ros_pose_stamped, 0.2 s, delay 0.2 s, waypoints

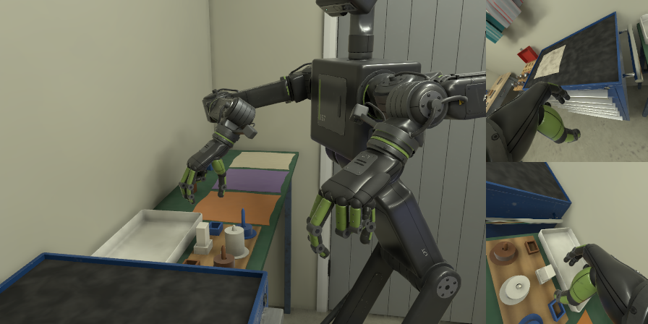R 450 32 147, 0 0 -100, 99 17 0, 62, tips 15 8 124, 24 86 126, 6 85 126, -10 40 66, -21 39 60. L 331 529 237, 1 0 -100, -99 -17 -1, 64, tips 15 -7 125, 24 -86 125, 6 -86 125, -10 -40 66, -22 -39 60. Base. Camera 620 1065 532, -24 -93 -28, -97 26 -2
right_pose: {position: {x: 0.4499, y: 0.0321, z: 0.1470}, orientation: {x: -0.646, y: -0.763, z: 0.001, w: 0.001}}
right_gripper: {position: 0.0622}
right_thumb: {thumb_x: 0.0153, thumb_y: 0.0084, thumb_z: 0.1242}
right_index: {index_x: 0.0240, index_y: 0.0858, index_z: 0.1257}
right_middle: {middle_x: 0.0061, middle_y: 0.0854, middle_z: 0.1257}
right_ring: {ring_x: -0.0098, ring_y: 0.0402, ring_z: 0.0658}
right_little: {little_x: -0.0209, little_y: 0.0389, little_z: 0.0598}
left_pose: {position: {x: 0.3315, y: 0.5290, z: 0.2370}, orientation: {x: -0.764, y: 0.646, z: -0.002, w: 0.003}}
left_gripper: {position: 0.0642}
left_thumb: {thumb_x: 0.0148, thumb_y: -0.0068, thumb_z: 0.1246}
left_index: {index_x: 0.0238, index_y: -0.0861, index_z: 0.1254}
left_middle: {middle_x: 0.0060, middle_y: -0.0859, middle_z: 0.1250}
left_ring: {ring_x: -0.0102, ring_y: -0.0400, ring_z: 0.0658}
left_little: {little_x: -0.0215, little_y: -0.0387, little_z: 0.0597}
base: {forward: 0.0000, left: 0.0000, turn_left: 0.000}

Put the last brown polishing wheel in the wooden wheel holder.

right_pose: {position: {x: 0.4556, y: -0.0709, z: 0.1469}, orientation: {x: -0.715, y: -0.699, z: 0.006, w: 0.002}}
right_gripper: {position: 0.0625}
right_index: {index_x: 0.0231, index_y: 0.0862, index_z: 0.1258}
right_ring: {ring_x: -0.0098, ring_y: 0.0401, ring_z: 0.0652}
right_little: {little_x: -0.0215, little_y: 0.0398, little_z: 0.0589}
left_pose: {position: {x: 0.3315, y: 0.5288, z: 0.2372}, orientation: {x: -0.764, y: 0.645, z: -0.002, w: 0.003}}
left_gripper: {position: 0.0648}
left_thumb: {thumb_x: 0.0148, thumb_y: -0.0069, thumb_z: 0.1246}
left_index: {index_x: 0.0238, index_y: -0.0862, index_z: 0.1254}
left_middle: {middle_x: 0.0059, middle_y: -0.0860, middle_z: 0.1250}
left_ring: {ring_x: -0.0103, ring_y: -0.0400, ring_z: 0.0655}
left_little: {little_x: -0.0212, little_y: -0.0388, little_z: 0.0597}
base: {forward: -0.0002, left: -0.0004, turn_left: 0.000}
